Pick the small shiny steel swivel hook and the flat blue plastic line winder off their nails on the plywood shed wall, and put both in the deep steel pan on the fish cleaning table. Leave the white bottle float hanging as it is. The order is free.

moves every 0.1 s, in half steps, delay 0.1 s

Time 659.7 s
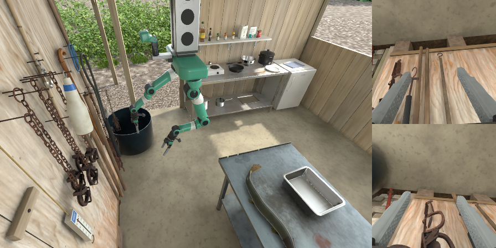C541 R381799567499600500526500403080e422695584 L450798497454588487526500404080e534727520

hold
B503504500
B511514500
B519525500
B523529500
B519524500
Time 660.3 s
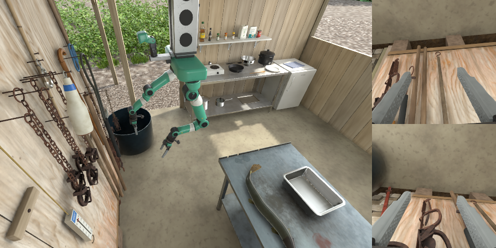C541 R378799559499600500526500403080e419695578 L446798490454588487526500404080e532727515

hold
hold
hold
hold
hold
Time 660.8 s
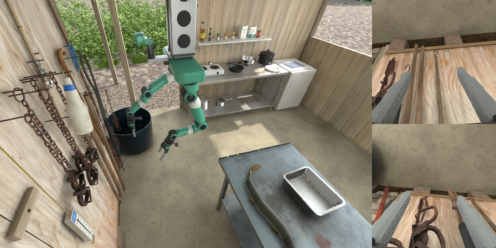C541 R376799554499600500526500403080e416695571 L444798485454588487526500404080e529727508

hold
hold
R488512493496502507460 L489480491499500506500
R476522486494504515460e532550513 L474458481495500513500
R463532480487506527460e556584522 L453426465492500523500
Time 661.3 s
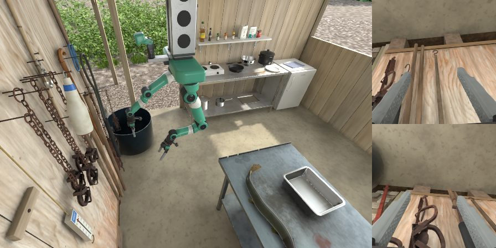C541 R375799554498600499526500403080e417695572 L443797484452587487526500404080e529727508

R459528475484508537460e577600530 L439404454490500531500
R462514474481510542500e599610537 L429388447488500537500
R472496475482510545500e608604540 L428382444487500539500
R482472479481508547500 L431380443487498541500
R490450481481506547500 L431376443488496542500
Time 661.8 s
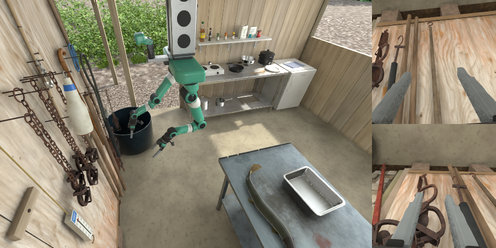C541 R368803549472595489520495402038e432714577 L431776475434573482526499404080e527728511

R495428484478506547500 L434376445488496542500
R500410488479506546500 L437374444489496540500
R503390490479506546500 L442372445487498539500
R507376492479506546500 L445370446487498539500
R506362497477506545500 L449368448487498539500
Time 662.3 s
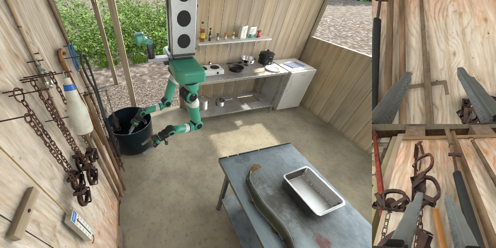C541 R367786546442579479519488402038e455728586 L417750463417550475528500404080e520730511

R507356499476506544500 L452366450487498539500
R503348502477506542500 L454364451487498539500
R503348504477506542500 L456364455487498539500
R501346507478506540500 L457362458487500539500
R497346510478508540500 L460360461486500538500
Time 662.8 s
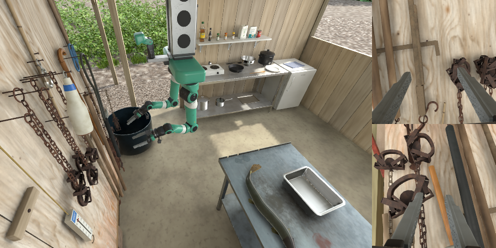C541 R369753547419551471520478405038e471732594 L406719452407520471530500405080e508732504

R493346512479508538500 L460360464486502538500
R489346515477508537500 L461358467487502536500
R484346516478508536500 L462358470487502536500
R479348521478510536500 L462358474488504534500
R472348521478510536500 L459360479489504533500
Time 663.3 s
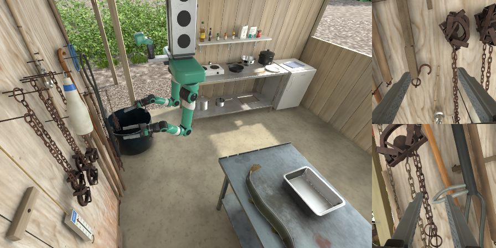C541 R367724550408527470521469407038e473732595 L399693446404495471529499404080e497732496

R467350523479510534500 L457362483490506531500
R460354523479510534500 L452362487489506528500
R452356524480510532500 L450364488491506525500
R446360523482510529500 L445366492492504523500
R440362521483510527500 L442368493494504519500
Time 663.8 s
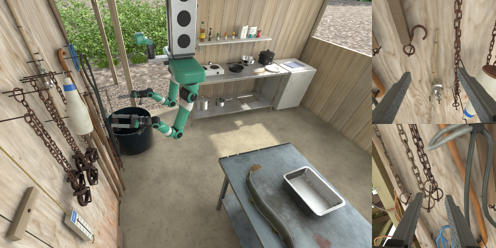C541 R360694554403500475523461411038e465731591 L389664443406474477525497403080e481727483

R435368519483510522500 L440370496495504518500
R431372517484510521500 L437372497497502514500
R429374513486508517500 L436374496499502511500
R428374510487506516500 L433376497499500506500
R427374503487504511500 L434376495
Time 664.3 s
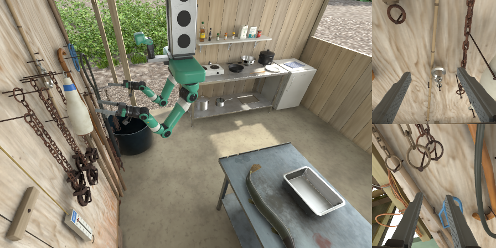C541 R346667558403483482524455414038e445724584 L376637442409463479523497403080e461713473

R429376499488502509500 L434380495502496501500
R441390495490500506500 L443394496503496499500
R454408493492498502500 L453412494504496497500
R467432493 L468438496
R478452495496500500500 L477456496502498497500
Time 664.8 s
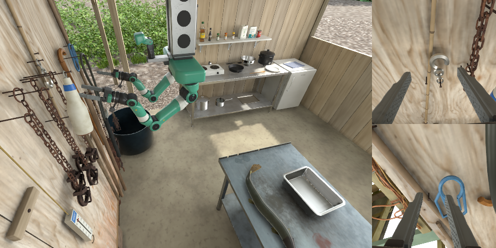C541 R333643558404476484526450418038e426709579 L363614441410463477525498403080e445693468

R489474496497500501500 L488476498
hold
hold
R500500500
hold
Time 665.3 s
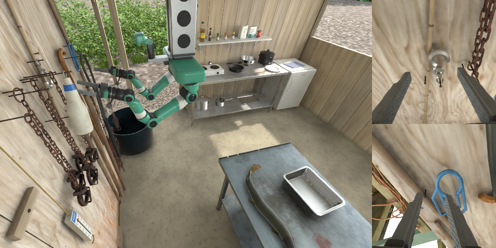C541 R331639557404476485526448418038e421704577 L361610441409465476526499403080e441686468

hold
R481492494501500498500 L484490491501500498500
R459482487500500496500 L463476480502498497500
R424470476500500491500 L433458465504498493500
R404466471500500488500 L412452457505498491500
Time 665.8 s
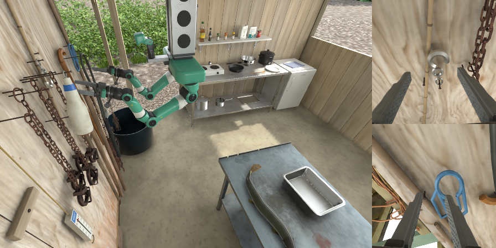C541 R327637556404477485525448418038e420702577 L358608439409466476526499403080e440684467

R398470473500500488500 L406454459
R411476478 L416464467501500494500
R431486484 L433474476
R449490490 L450482483
R464494494 L466488488
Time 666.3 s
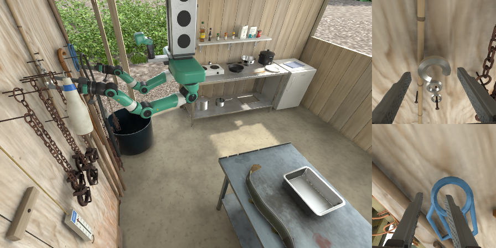C541 R309632551403483485522446419038e411686574 L341600432408470475526499403080e435664466

R477496496 L477494492
hold
hold
R498500499
R500500500500500500471 L500500500500500500460
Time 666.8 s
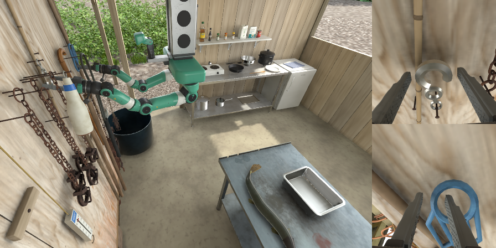C541 R305631551403483485522446418038e409682574 L337599431408470475526499404080e435658466

L500500500500500500460
R500500500 L500500500500500500460
L500500500500500500460
L500500500500500500490
L500500500500500500490
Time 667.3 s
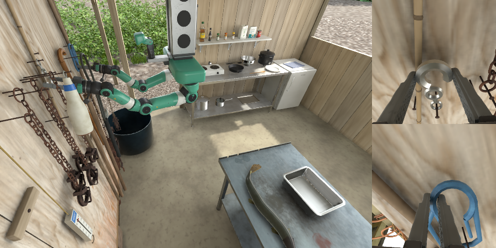C541 R305631551403483485522446419012e409682574 L337599431408470475526499404060e435658466

L500500500500500500490
R500500500501500498496
hold
hold
hold
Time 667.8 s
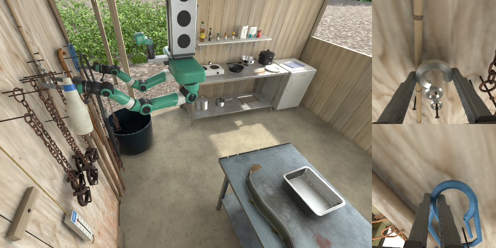C541 R304631551403483485522447418012e409681574 L337599431408470475526499404060e435658466

hold
hold
R500492500 L500492500
R499486502 L500488500
R503480504 L503482499
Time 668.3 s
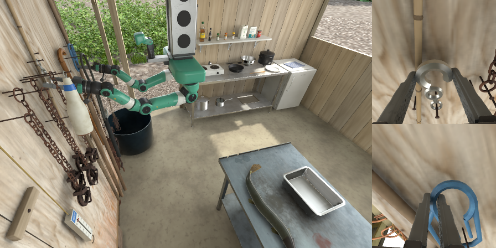C541 R305631551403484485522447418012e409681574 L337599431408471475526499404060e435657466

R506484506 L508484502
R520490509 L520490505
R533494511 L535494511
R553498516499500502500 L554498514
R569502520500500504500 L569502520501500503500
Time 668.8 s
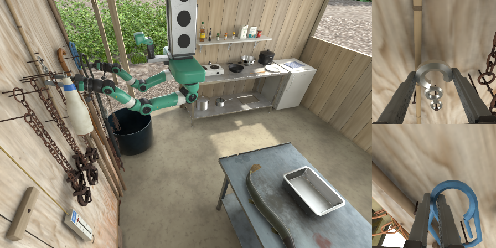C541 R308628552403484485522447418012e408681575 L340596432408471475526499404060e435658466

R580512524500500509500 L582518525498498508500
R586526527502500513500 L592538528496496516500
R584546526504500514500 L593564534493496521500
R583564523507498513500 L593582538493496521500
R579580519509498509500 L586598543495498518500
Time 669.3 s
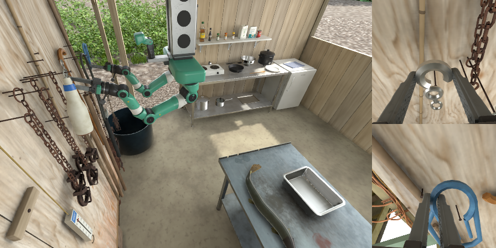C541 R325633557404477484526449418012e415695577 L358603437411463474528499404060e438676466

R576588512509498505500 L579606547498498512500
R570594509511498501500 L570612546
R568598506511496497500 L565616548
R564602504512496495500 L558620548499500497500
R563604503513496493500 L552624550500500496500
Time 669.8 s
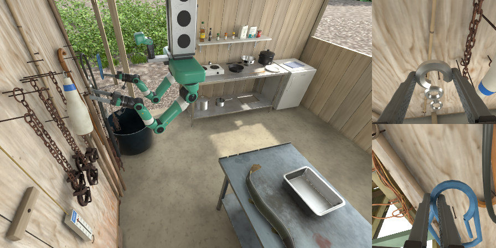C541 R342654559405477480528456415012e434717583 L375628447414457473530500404060e454709476

R561604502514496492500 L548626550502500492500
R559606501516496488500 L543628549504500489500
R560606499515496485500 L541630550505500482500
R560606499515496485500 L535632552506502481500
R559606501516496484500 L533634553506504476500
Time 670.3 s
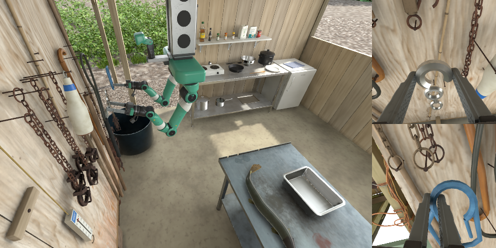C541 R353674559404486476528463411012e449726587 L384652456411464472530500405060e469723486

R559606501516494484500 L530634553507504474500
R559606501517494482500 L531634552508504473500
R561608502517494482500 L530636553509506471500
R561608502518494480500 L532636554509506468500
R562608505517494478500 L532636554510508466500
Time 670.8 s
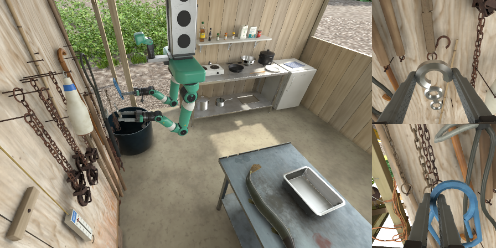C541 R366696559404501471527470409012e468732594 L391680467405483474527500404060e491731497

R562606505518494476500 L533634555508508465500
R563608506518494476500 L536634554509508464500
R563608506518492476500 L540634555509508464500
R564608508518492476500 L545634555512510463500
R564606508519492474500 L548634554510510462500
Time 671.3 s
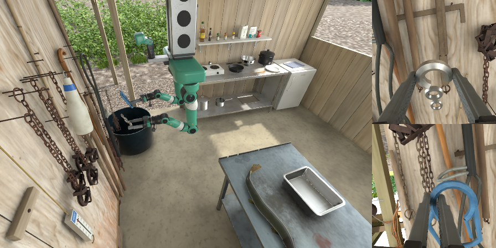C541 R379718560407521468527477406012e485732600 L399708479403509479521499402060e510732502

R565606511519492474500 L551632556511510460500
R565606511521492475500 L556630556511510460500
R567606512519492474500 L561628555511510460500
R568606513519492474500 L565626552511510460500
R569606516520492472500 L569624552511510460500
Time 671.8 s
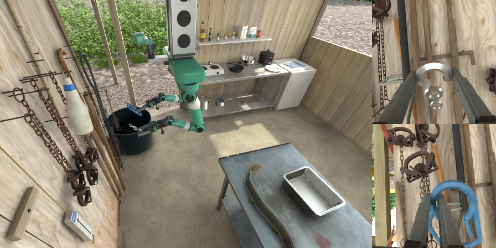C541 R393740562415542468529485405012e498729606 L410736490408537487515501401060e525729502

R571604517520492472500 L574622553511508460500
R570602518520490472500 L576618552510508462500
R565588515518492476500 L571602544508508465500
R554574514514492478500 L560584536507508472500
R540552511511494485500 L545560525505506478500
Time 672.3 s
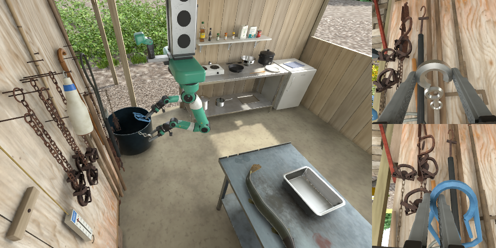C541 R407761566427561470533492406012e506725611 L426760500421561495509504401060e534725498

R527536508506496490500 L530542519505504487500
R514520503503498495500 L519522511502502492500
hold
R500502500501500498500
hold
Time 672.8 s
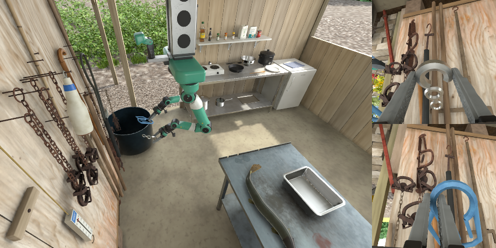C541 R411767567431567471534494406012e508724613 L431767503427568498508506400060e537724496

R500498500
hold
hold
hold
B500501502
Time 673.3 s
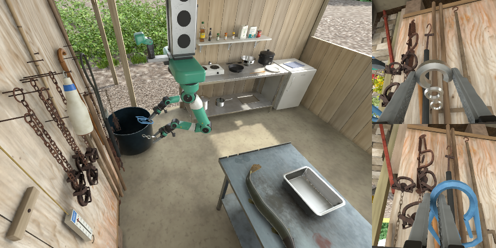C541 R411767567432567471534494406012e508724613 L431767503427568498508506400060e537724496

B501503507
B501507514
B502511523
B503516531
B504519539
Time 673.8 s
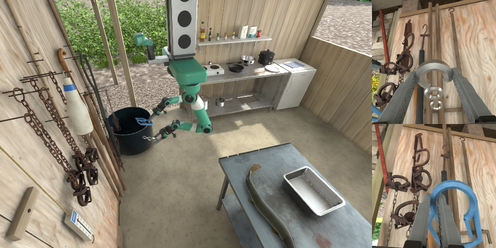C541 R411767560433567468538494408012e506724611 L434767497427568495512506401060e539724495

B504523547
B504526554
B505530561
B505533566
B505536572
